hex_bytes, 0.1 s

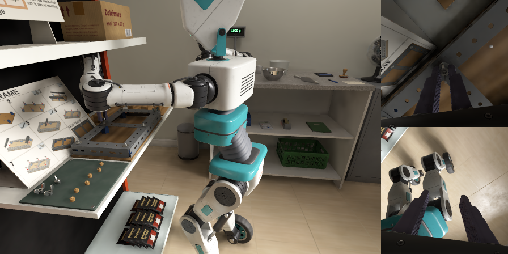R 124 328 1303, 15 96 -25, 86 0 50, 56. L -407 361 938, 0 100 0, 69 0 73, 15. Base. Camera 435, -1 40 92, 100 1 0

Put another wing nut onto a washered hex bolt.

8008008008008008008F880080080D800800800FF0800800800
